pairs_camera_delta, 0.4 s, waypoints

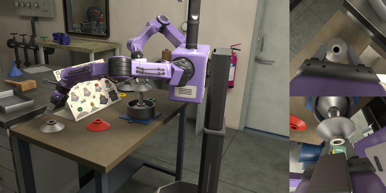R -18 -88 1447, 18 96 -21, 94 -10 33, 46. L -477 66 1327, -57 77 27, -1 -34 94, 62. Base. Camera 1471, 2 -94 -34

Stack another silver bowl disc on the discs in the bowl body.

R: position x=-2 y=+50 z=+19 grip=-21 | L: position x=-2 y=+53 z=+21 rotation rx=-0.1 ry=+0.6 rz=+0.4 | base forward=+0 left=+0 turn_left=+0.0
